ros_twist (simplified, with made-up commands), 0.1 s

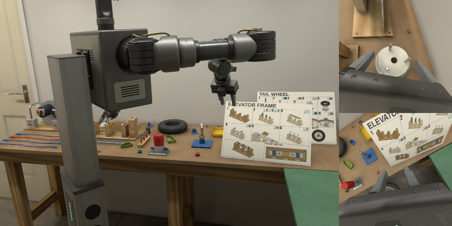R 556 -129 1113, 45 21 -87, 42 -91 0, 45. L 306 836 856, -29 64 -71, 91 41 -1, 110. Base. Camera -381 -1099 1444, 51 81 -27, 84 -55 -5

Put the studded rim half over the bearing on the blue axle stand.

right_twist: {linear: {x: 0.000, y: 0.000, z: 0.000}, angular: {x: 0.00, y: 0.00, z: 0.00}}
right_gripper: {position: 0.045}
left_twist: {linear: {x: -0.006, y: 0.019, z: -0.068}, angular: {x: 0.00, y: 0.00, z: 0.00}}
left_gripper: {position: 0.110}
cmd_vel: {linear: {x: 0.000, y: 0.000}, angular: {z: 0.00}}
